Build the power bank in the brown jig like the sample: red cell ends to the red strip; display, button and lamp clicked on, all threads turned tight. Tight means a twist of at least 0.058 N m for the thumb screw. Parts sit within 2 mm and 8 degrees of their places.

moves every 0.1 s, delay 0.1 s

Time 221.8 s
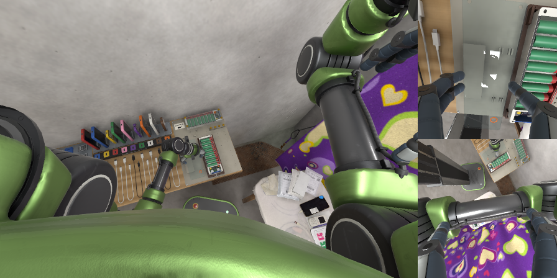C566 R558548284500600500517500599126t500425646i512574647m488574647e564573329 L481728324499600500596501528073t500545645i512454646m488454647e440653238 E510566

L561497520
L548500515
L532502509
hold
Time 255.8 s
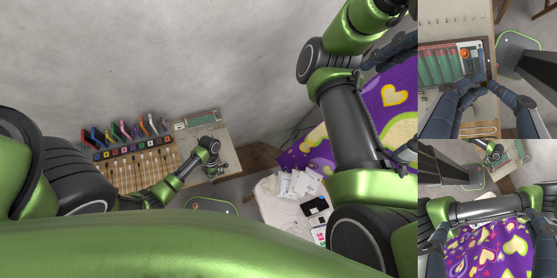C566 R558548284500600500517500599126t500425646i512574647m488574647e564573329 L500728300501600499508499400000t500508644i512490646m488495646e444654253 E510566

hold
hold
hold
hold
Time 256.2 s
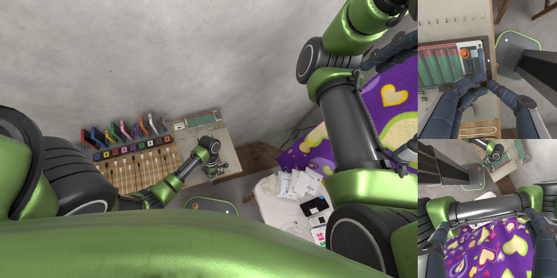C566 R558548284500600500517500599126t500425646i512574647m488574647e564573329 L500728300501600499508499400000t500508644i512490646m488495646e444654253 E510566

L500499499500500500500
hold
hold
hold
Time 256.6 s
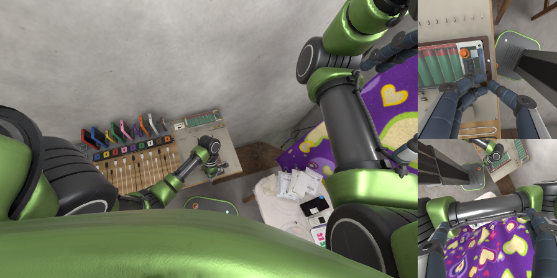C566 R558548284500600500517500599126t500425646i512574647m488574647e564573329 L500728300501600498508498400000t500508644i512490646m488495646e444654253 E510566

hold
L500500499t500495498i500507498m500502499
Lt500500499i500503499m500498500
Lt500505501i500498500m500493501
